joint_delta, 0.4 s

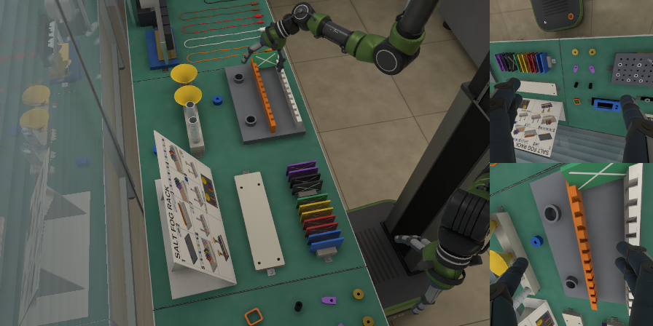R joints 63 0 86 -127 55 -69, 386 -578 157, 31 -4 -95, -93 22 -31, 118, tips 0 -68 146, 12 67 147, -12 67 147. L joints 24 -8 139 -17 -107 -132, 367 339 371, 10 -26 -96, 24 94 -23, 126, tips 0 75 145, 12 -74 147, -12 -74 147. Torso joints 842. Base. Camera 807 560 1299, -17 -54 -83, -95 30 0

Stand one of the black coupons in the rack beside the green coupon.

R271317589724118289499i500500500m500500500 B500500500
